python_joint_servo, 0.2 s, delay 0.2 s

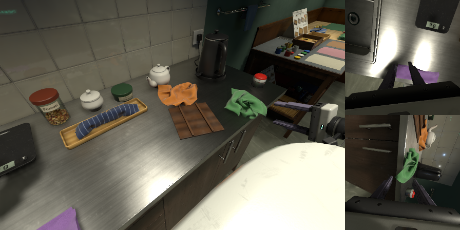R joints 105 147 -117 94 -29 35 0, 223 -693 938, 91 -17 -39, 39 -5 92, 72. L joints 110 56 -98 100 103 -97 -116, 456 294 1054, -1 0 -100, 34 -94 0, 42. Torso joints 384. Base. Head -40 42. Camera 134 -54 1360, 57 -48 -67, -64 -77 0
right.servo_j([1.830, 2.557, -2.051, 1.635, -0.502, 0.613, -0.002])
right.gripper.move(0.072)
left.servo_j([1.926, 0.970, -1.711, 1.738, 1.797, -1.697, -2.026])
left.gripper.move(0.042)
torso.move(0.384)
base.move(0.000, 0.000, 0.000)
head.move(-0.697, 0.733)

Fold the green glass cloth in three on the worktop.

right.servo_j([1.802, 2.562, -2.255, 1.690, 0.295, 0.457, -0.735])
left.servo_j([1.928, 0.969, -1.710, 1.736, 1.798, -1.699, -2.026])
torso.move(0.383)
